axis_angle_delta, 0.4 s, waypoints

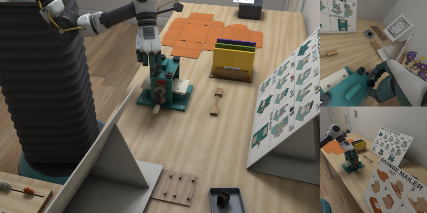R 484 -390 137, -1 1 -100, 11 -99 -1, 22, tips 13 28 124, 24 65 125, 6 64 125, -10 42 57, -22 41 52. Base. Camera 522 -1341 720, -2 79 -61, 100 1 -1

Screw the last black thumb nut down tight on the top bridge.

position: 0.0 0.0 0.1; rotation: 0.00 -0.01 1.00 51.9; gripper: 3.1; thumb: 0.1 -0.4 0.0; index: 0.0 0.4 0.0; middle: 0.0 0.5 0.0; ring: 0.0 -0.2 0.8; little: 0.2 -0.3 0.5
base: 0.0 0.0 0.0
